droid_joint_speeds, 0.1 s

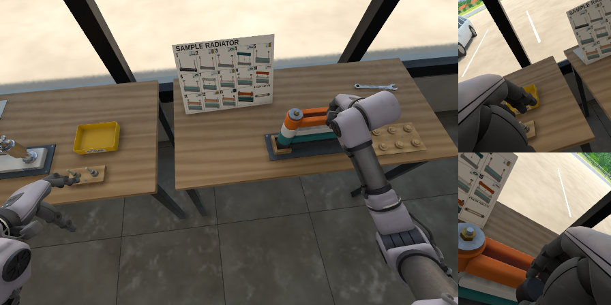R joints 11 32 109 14 -86 33, 512 -460 267, 1 0 -100, 90 -44 1, 26, tips 15 27 124, 22 67 125, 5 68 125, -12 43 56, -28 40 51. L joints 6 36 136 38 -93 33, 449 310 335, 0 -20 -98, -100 0 0, 96, tips 15 12 123, 26 -105 124, 5 -106 125, -16 -106 122, -40 -102 103. Torso joints 602. Base. Head -17 64. Camera 219 -18 873, 42 -13 -90, -30 -96 0

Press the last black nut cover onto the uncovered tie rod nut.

[0.44, -0.72, -0.16, -0.58, -0.25, -0.44, 0.89, 0.000, 0.000, 0.000, 0.000, 0.000, 0.000, 0.000, 0.000, 0.000, 0.000, 0.000, 0.000, 0.000, 0.000, 0.000, -0.01, 0.01, 0.01, 0.00, 0.01, 0.01, 0.00, 0.000, 0.000, 0.000, 0.000, 0.000, 0.000, 0.000, 0.000, 0.000, 0.000, 0.000, 0.000, 0.000, 0.000, 0.000, 0.000, 0.000, 0.000, 0.00, 0.00, 0.00]
